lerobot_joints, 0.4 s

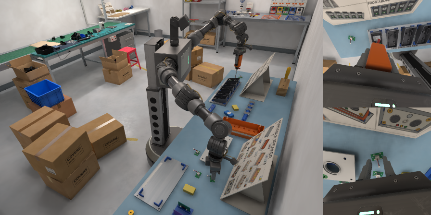R joints 97 55 -133 38 -68 31 -114, 494 -712 40, 0 -1 -100, 20 -98 0, 32. L joints 132 43 -130 107 -73 25 115, 499 367 218, 0 0 -100, -52 -85 0, 42. Torso joints 678. Base. Camera 541 -1396 931, -34 75 -57, 93 37 -6
{"right_j1.pos": 97.1, "right_j2.pos": 55.0, "right_j3.pos": -132.7, "right_j4.pos": 38.2, "right_j5.pos": -68.5, "right_j6.pos": 30.6, "right_j7.pos": -113.9, "right_grip.pos": 29, "left_j1.pos": 132.1, "left_j2.pos": 43.4, "left_j3.pos": -130.2, "left_j4.pos": 106.6, "left_j5.pos": -72.9, "left_j6.pos": 25.5, "left_j7.pos": 114.8, "left_grip.pos": 38, "t1.pos": 678.5, "forward.pos": 0.0, "left.pos": 0.0, "turn_left.pos": 0.0}

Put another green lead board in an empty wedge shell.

{"right_j1.pos": 93.8, "right_j2.pos": 54.5, "right_j3.pos": -131.9, "right_j4.pos": 36.8, "right_j5.pos": -66.1, "right_j6.pos": 31.4, "right_j7.pos": -112.6, "right_grip.pos": 29, "left_j1.pos": 132.2, "left_j2.pos": 43.4, "left_j3.pos": -130.2, "left_j4.pos": 106.7, "left_j5.pos": -73.0, "left_j6.pos": 25.6, "left_j7.pos": 114.9, "left_grip.pos": 29, "t1.pos": 678.6, "forward.pos": 0.0, "left.pos": 0.0, "turn_left.pos": 0.0}
